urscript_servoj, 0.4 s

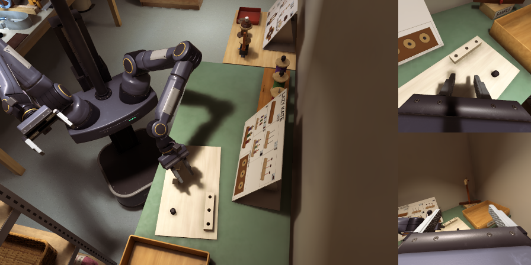R joints 2 -22 -6 135 115 25 42, 432 -220 399, 94 32 -7, 32 -94 -9, 110. L joints 14 56 43 95 71 -55 88, 636 108 104, 66 8 -75, 12 -99 0, 42. Torso joints 494. Camera 1125 -69 1089, -52 28 -81, 54 84 -6
servoj([0.0279, -0.3827, -0.0970, 2.3533, 2.0078, 0.4342, 0.7330]) # right
rq_move(0) # right
servoj([0.2448, 0.9805, 0.7556, 1.6496, 1.2323, -0.9644, 1.5442]) # left
rq_move(158) # left
set_torso([0.494])

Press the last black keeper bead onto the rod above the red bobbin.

servoj([0.0278, -0.3827, -0.0977, 2.3539, 2.0072, 0.4356, 0.7330]) # right
servoj([0.0767, 1.1717, 0.7512, 1.4287, 1.2124, -0.9858, 1.4782]) # left
